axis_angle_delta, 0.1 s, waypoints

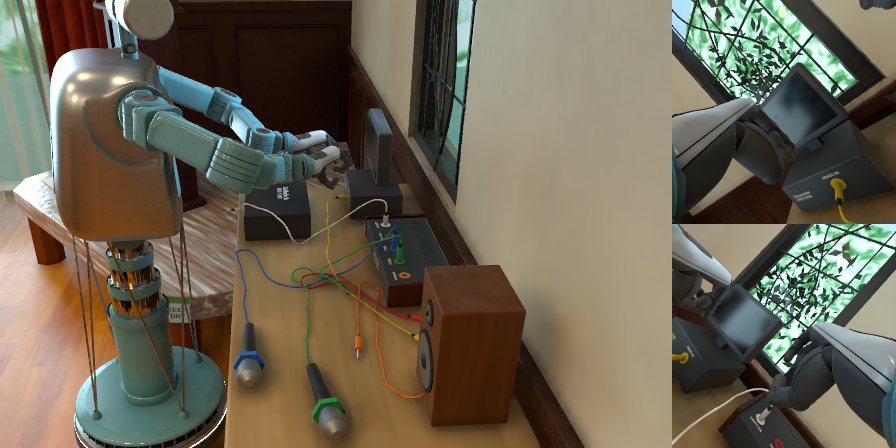R 540 -234 194, 65 17 -74, 72 19 67, 14, tips 17 26 106, 17 68 108, 6 43 74. L 585 -53 165, 67 0 -74, -74 -1 -67, 0, tips 21 -44 81, 18 -48 125, 6 -44 75. Base. Camera -65 -1678 862, 33 82 -46, 93 -37 1

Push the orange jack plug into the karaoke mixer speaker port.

right position: 0.0 0.1 0.0; gripper: 1.3; thumb: 0.0 0.0 0.0; index: 0.0 0.0 0.0; middle: 0.0 0.0 -0.1
left position: 0.1 0.0 -0.1; rotation: 0.88 0.38 -0.27 0.4; gripper: 6.0; thumb: -0.5 5.2 4.3; index: -0.2 -5.4 0.0; middle: 0.0 0.0 0.0
base: 0.0 0.0 0.0
